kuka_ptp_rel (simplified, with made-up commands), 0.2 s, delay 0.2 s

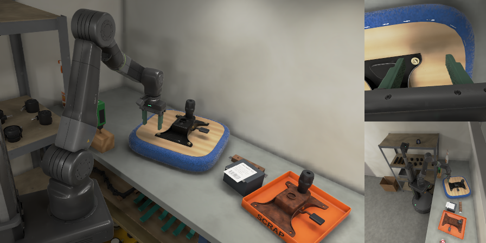R joints -39 28 93 0 56 4, 452 236 1063, 4 3 -100, -58 82 0, 67. Torso joints 533. Base. Camera -21 -822 1711, 45 76 -47, 88 -46 9

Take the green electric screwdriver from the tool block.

PTP_REL {A1 -2.66, A2 -4.81, A3 2.48, A4 1.30, A5 0.17, A6 -5.76}
GRIP(78.0)
